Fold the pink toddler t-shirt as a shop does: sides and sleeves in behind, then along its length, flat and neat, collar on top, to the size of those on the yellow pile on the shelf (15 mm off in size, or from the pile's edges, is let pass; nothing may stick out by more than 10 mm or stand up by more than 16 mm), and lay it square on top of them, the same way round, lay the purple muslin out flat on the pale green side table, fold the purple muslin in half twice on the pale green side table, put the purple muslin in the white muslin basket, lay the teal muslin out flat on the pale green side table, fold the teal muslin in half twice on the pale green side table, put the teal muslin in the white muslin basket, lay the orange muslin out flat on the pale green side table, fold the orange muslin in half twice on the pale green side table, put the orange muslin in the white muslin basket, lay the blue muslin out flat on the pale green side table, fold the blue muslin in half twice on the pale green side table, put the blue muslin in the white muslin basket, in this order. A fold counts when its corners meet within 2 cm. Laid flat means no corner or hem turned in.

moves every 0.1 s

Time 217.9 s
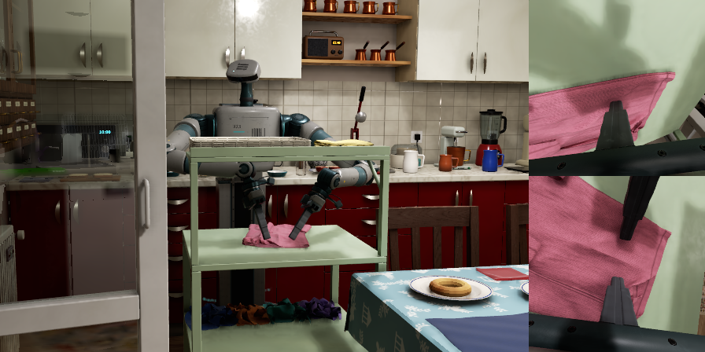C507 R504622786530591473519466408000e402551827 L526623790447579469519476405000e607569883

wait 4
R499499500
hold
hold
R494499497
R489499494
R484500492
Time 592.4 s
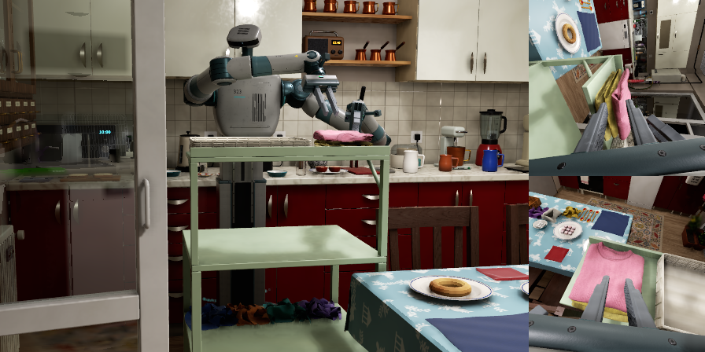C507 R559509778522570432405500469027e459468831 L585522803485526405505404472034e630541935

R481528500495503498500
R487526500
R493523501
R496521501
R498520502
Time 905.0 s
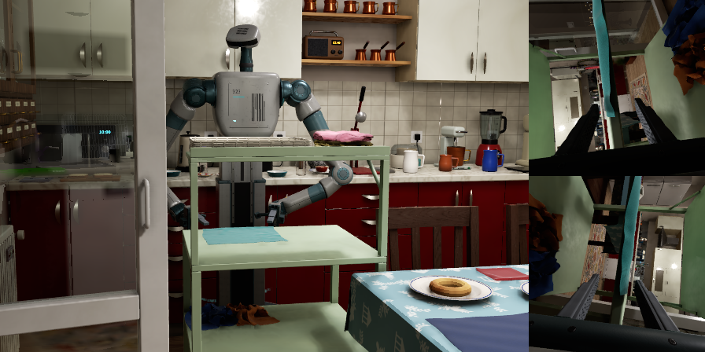C507 R442629843552515416504401485066e362573955 L506629856485515402497599516066e589580939

R499481503494500498500 L500482504494500499500
R499485502 L500486503
hold
hold
L500499501499500500500
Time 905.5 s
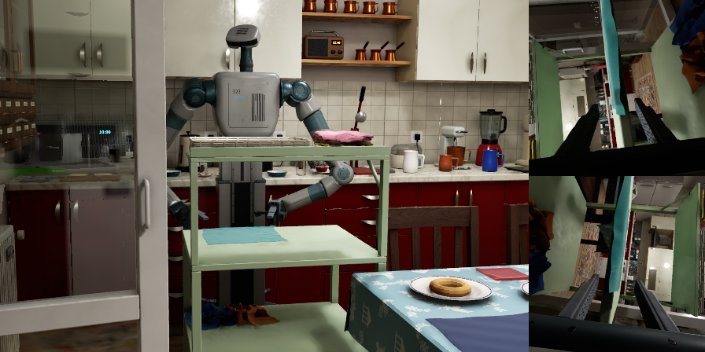C507 R442625844553510416502401489066e361571955 L506625857485511402498599511066e590580939

hold
hold
hold
R500500501500500500492 L501499501500500500492
hold
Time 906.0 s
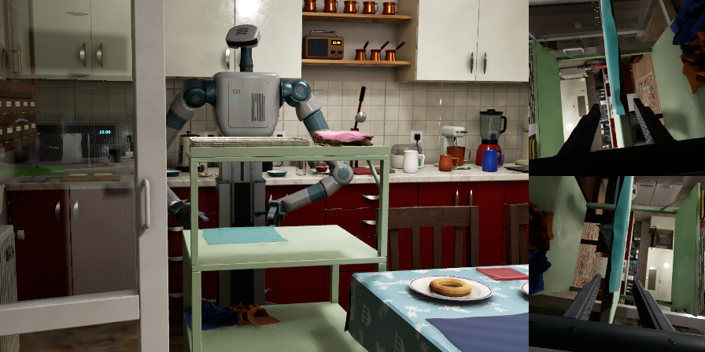C507 R442625844553510416502401489058e361571955 L506625857485510402498599511058e590580939

R500499501500500500492 L501499501500500500492
L500499501500500500492
R500499501500500500492 L500499501500500500492
L500499501500500500492
R500499501500500500492 L500499501500500500492
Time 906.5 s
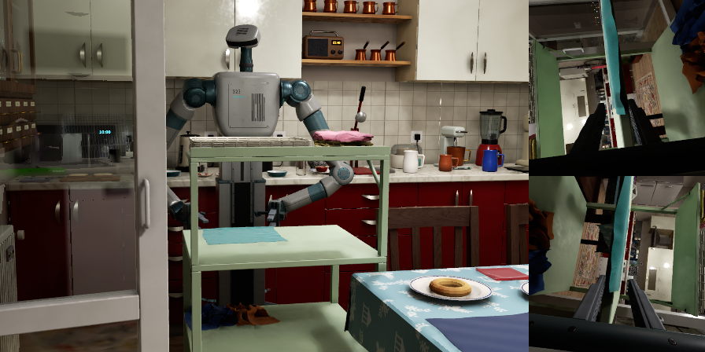C507 R442625844553510416502401489035e360571955 L506625857486510402498599511038e590580939

L500499501500500500492
R501499501500500500492 L500499500499500500492
L500500500499500500492
R501500501500500500492 L500500501500500500492
R500499501 L500499501500500500492
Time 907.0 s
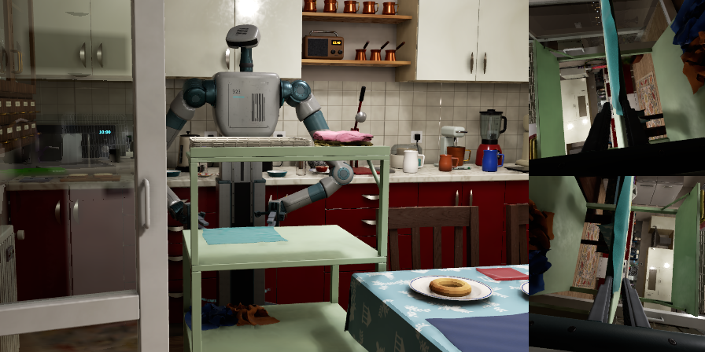C507 R442625844553511416502401489018e361571955 L506625857485510402498599511018e590580939

R500499501499500500492 L500499501500500500492
L500499501500500500492
R500499501500500500496 L500499501500500500494
L500499501500500500496
R500499501500500500497 L501499501500500500497
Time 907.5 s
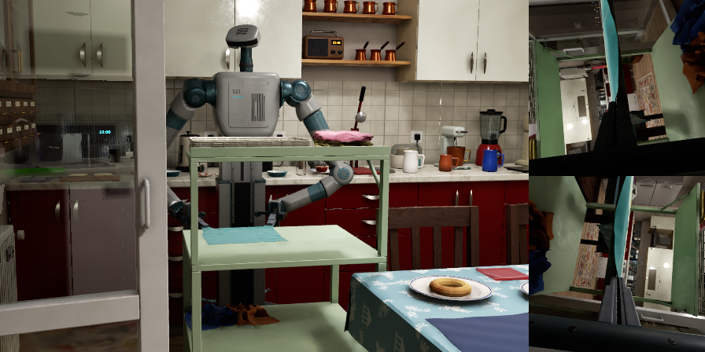C507 R442625844553510416502401489002e361571955 L506625857486510402498599511002e590580939

hold
hold
L500500501500500500497
hold
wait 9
R500489500505500502500 L500488502505500501500
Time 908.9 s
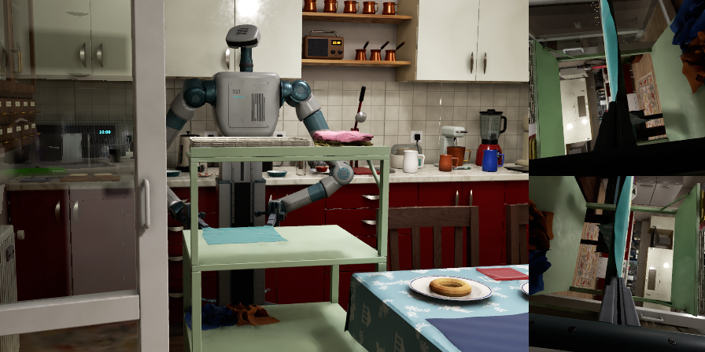C507 R442625844553510416502401489002e361571955 L506625857486511402498599511002e590580939

R501478500511501503500 L500477503511500503500
R502469498517500504500 L501468500516500504500e523485495
R503465496519500504500e544509548 L502466497519500505500e523483488
R503465494521500504500e557517538 L502466493521501505500
R501466492522500505500e560523521 L502466491522501505500
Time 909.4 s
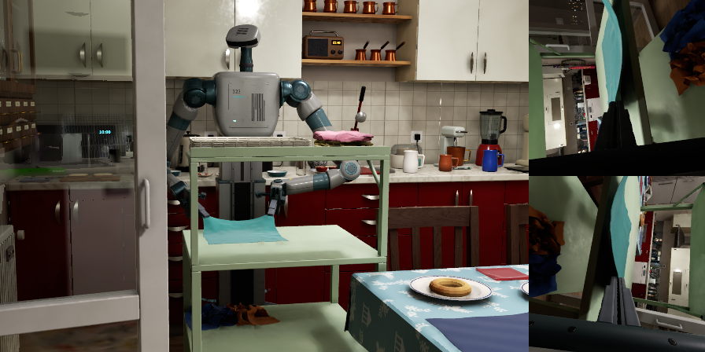C507 R443613842552533421507406466002e371573970 L507613855485533407493594534002e598575936

R500467492523501505500 L501466490523501505500
R499468492523501506500 L501466491523500505500
R500470493523501505500 L500468493522500505500
R500472495522500505500 L500471495521500504500
R500474496521500504500 L500473496521501504500
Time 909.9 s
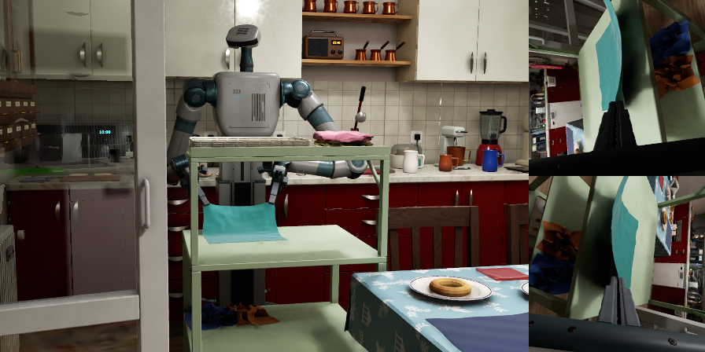C507 R443600838548559435512422439002e387583963 L508600852481558421487578561002e602568924

R500475496521500504500 L500474497521501504500
R500475496521500504500e487510421 L500474497520501504500
R501475496521500505500e485505414 L500475497520500504500
R501475497520499505500 L501475497520500504500
R501475497520499505500e487494409 L501475497521500504500
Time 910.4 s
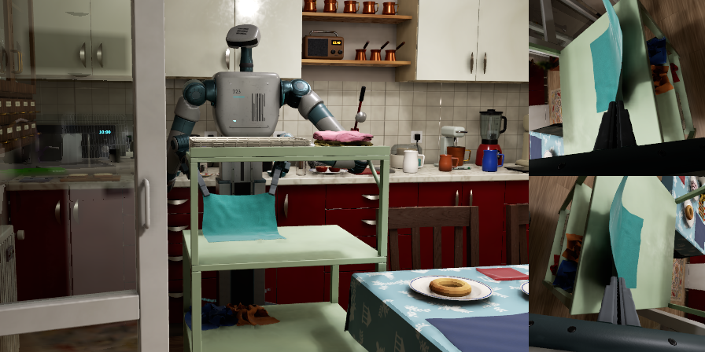C507 R444590836544577454516443420002e384587933 L508590850477577440483557580002e604559908

R501475497521499505500e483487409 L501474497521500504500
R501474497521499505500e481478408 L500473498521500504500
R500470500522499505500e478469408 L500469500522500504500
R499465503523500505500e478461409 L499465504523500505500
R498461506524500505500e472449411 L499460507524501505500
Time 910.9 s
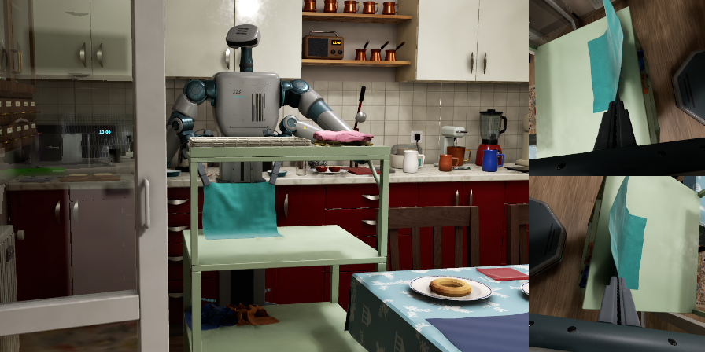C507 R444579836539590478519470407002e376579898 L508579849472590465480530593002e604548894

R497459508525500505500e468438416 L499458509524501505500
R497458508525499505500e468432423 L499457509524501505500
R497458509525500504500e474433434 L498458510524500505500
R496462513523500504500e480443450 L497462514522500505500
R496467519521500503500e485454465 L497468519520500504500
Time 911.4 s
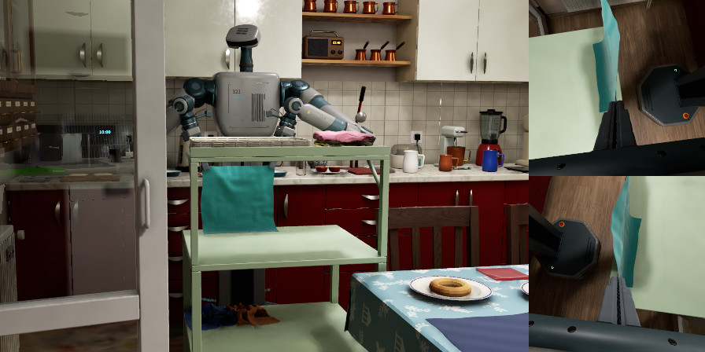C507 R443563839532594509520503402002e365554868 L507563852466594496480497598002e603536882

R496472523518500503500e488464476 L496473523517500504500
R496476525516500502500e488468482 L496476524516500503500
R496490528513500502500e480472493 L495490528513500503500e499498498
R495506530510500501500e472475506 L495507529510501502500
R496525522505500500500e468479515 L496526522504501501500
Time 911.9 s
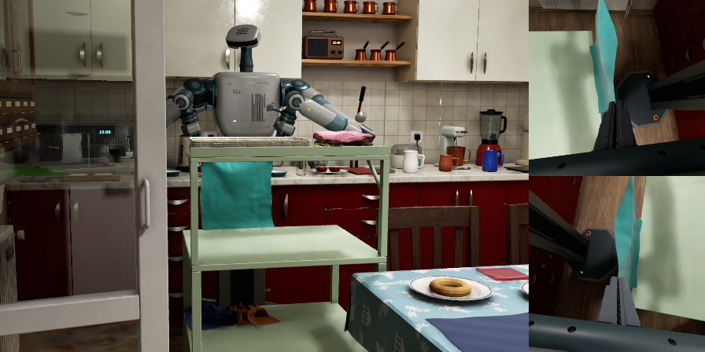C507 R441559849529592527519522404002e358541862 L505558862462592513480478596002e602533880

R498535510500500499500e470482517 L498536511500500500500
R500531502e480488512 L500531503498500500500
L501519499
hold
hold
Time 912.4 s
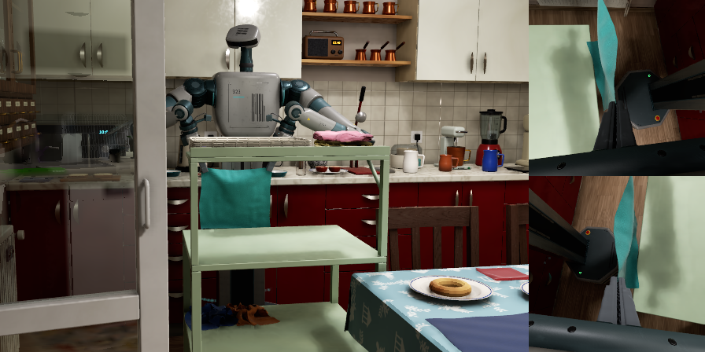C507 R441568850530592526520521404002e350536867 L505568863462592512481479596002e603539885

R500500501
hold
hold
hold
R503502492498500500500e501495495 L503502491498500499500
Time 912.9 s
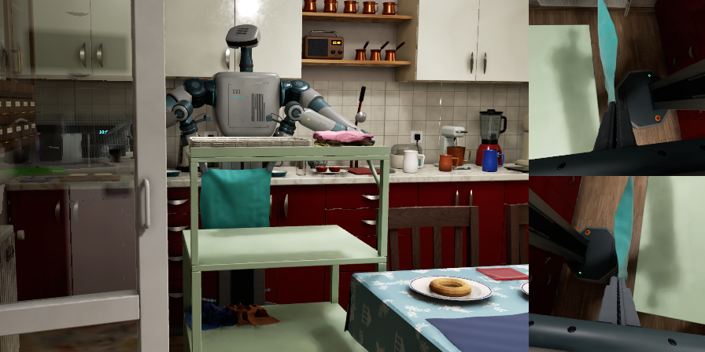C507 R441568850530592526520521404002e350536867 L505568863462592512481479596002e603539885

R505505482496500500500e501490492 L505505481496500499500
R506507474494500499500e503491491 L506507473495500499500
R507508470494500499500 L507508470494499499500
R506508470493500499500 L507508470493499498500
R507508470493500499500 L507509470493499498500
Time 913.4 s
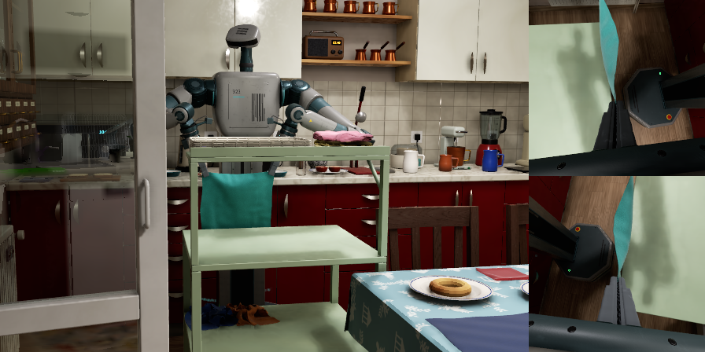C507 R443571839530593520520514403002e351534864 L507571852464593505480486597002e602539884

R507511470492500499500 L507511469493500498500
R507514469492500498500 L507514468493500498500
R507516468492500498500 L508516467492500499500
R507517467492500498500 L508517467492500499500
R507517467492500499500 L509517467491500498500
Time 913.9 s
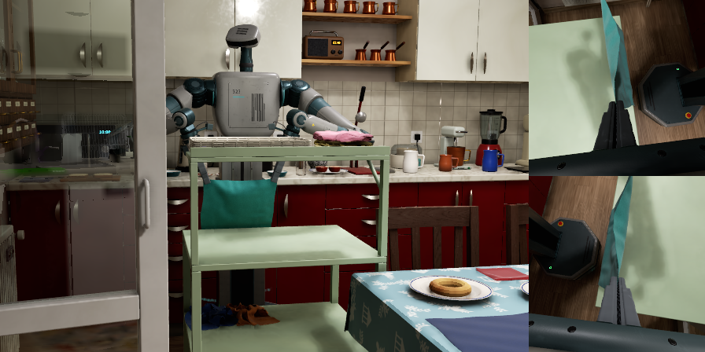C507 R445577826533594510521504402002e354537863 L510577839466594497480496598002e602539884

R508517467492501499500 L508517467491500498500
R508517467491501498500 L508517467491499498500
R508516466491500498500 L507517467492499499500
R507517466490500498500 L508518467490499498500
R508517466489500498500 L508518466489500498500
